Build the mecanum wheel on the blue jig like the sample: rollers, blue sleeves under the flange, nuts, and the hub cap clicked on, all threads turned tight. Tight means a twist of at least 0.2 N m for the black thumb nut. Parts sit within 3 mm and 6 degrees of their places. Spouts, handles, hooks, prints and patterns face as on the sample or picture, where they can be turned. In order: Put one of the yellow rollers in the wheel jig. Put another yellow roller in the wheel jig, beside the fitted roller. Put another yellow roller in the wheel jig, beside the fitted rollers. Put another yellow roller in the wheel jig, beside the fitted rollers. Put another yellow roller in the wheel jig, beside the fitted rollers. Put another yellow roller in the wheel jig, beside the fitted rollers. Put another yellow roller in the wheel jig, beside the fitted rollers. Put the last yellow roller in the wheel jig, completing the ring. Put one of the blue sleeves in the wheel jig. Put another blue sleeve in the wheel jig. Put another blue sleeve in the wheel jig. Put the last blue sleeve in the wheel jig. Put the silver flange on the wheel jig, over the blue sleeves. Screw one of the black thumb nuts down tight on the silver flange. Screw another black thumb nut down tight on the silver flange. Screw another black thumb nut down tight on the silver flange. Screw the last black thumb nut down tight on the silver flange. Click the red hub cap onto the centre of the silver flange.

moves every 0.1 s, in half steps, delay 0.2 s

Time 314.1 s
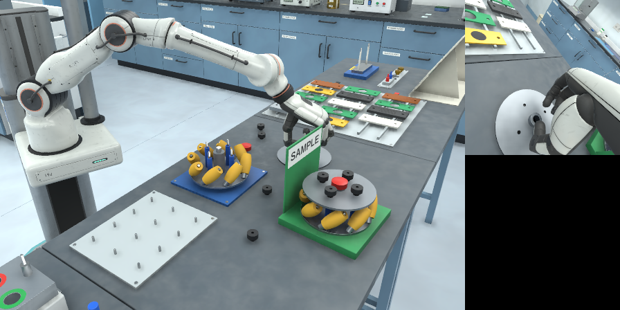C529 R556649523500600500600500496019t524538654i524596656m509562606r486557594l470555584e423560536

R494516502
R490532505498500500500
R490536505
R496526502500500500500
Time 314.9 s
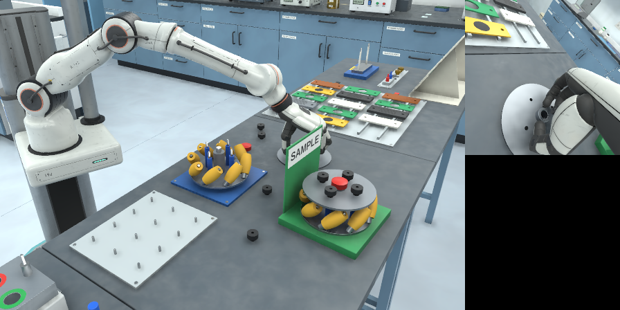C529 R555656524500600500600500496019t524538654i524595656m509562606r486557594l470555584e424561537

R496500500
Ri500496501
Rt500497500i501495500
hold
Ri501495500
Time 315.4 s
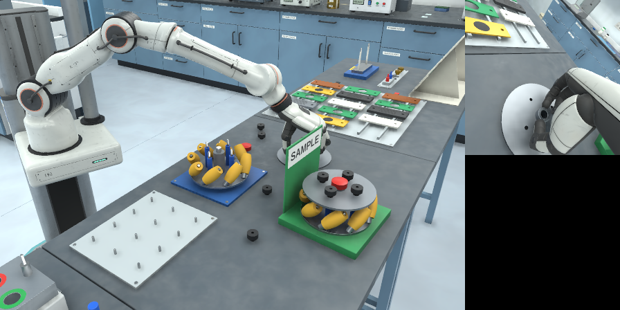C529 R555656524500600500600500496014t524541655i524591656m509562606r486557594l470555584e423561537

Rt500503499i500499499m500500499r500500499
Rt500507498i500497498m500500496r500500496l500501497
Rt501510497i501494497m500499495r500500496l501500496
Rm500500495r500500496l501501496
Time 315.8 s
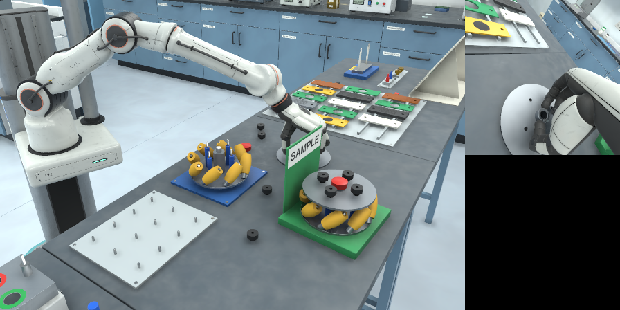C529 R555656524500600500600500496014t524539654i525588655m509562605r486557593l470556584e424561537

R496486500t501509498i501492498m500500495r500500496l501501496
R494462500m500500496r500500496
R482436493t501507498i501493498m500500496r500501496l500501497
R459418481t501508497i502492496m500500496r500501496l500501497
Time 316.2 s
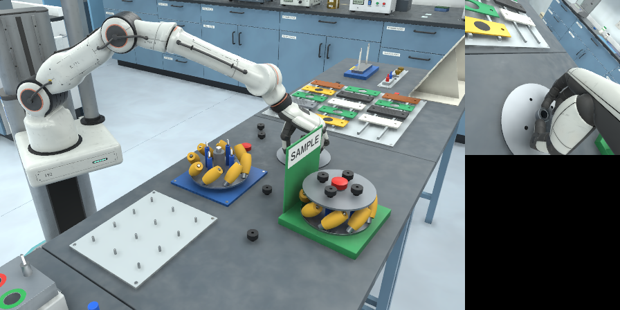C529 R554655524500600500600500496011t524542655i525587656m509561598r486557588l470557579e423560537

R438416470500502500500m500500496r499501496l500501497
R428420467t500510497i501490496m500500496r499501496l500501497
R421428463500502502500m500501497l500501497
R415436462500502502500m500502498r500502498l500501498
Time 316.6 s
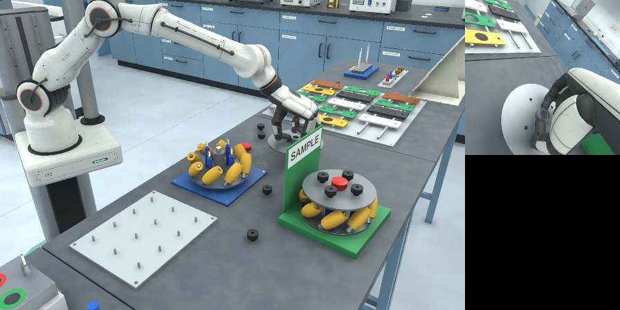C529 R545639519501600500600499495011t524542655i526587656m509561593r486558583l470558575e415549536

R409444460
R407450458500502502500
R407454456m500501499r499502499
R405458456500502504500
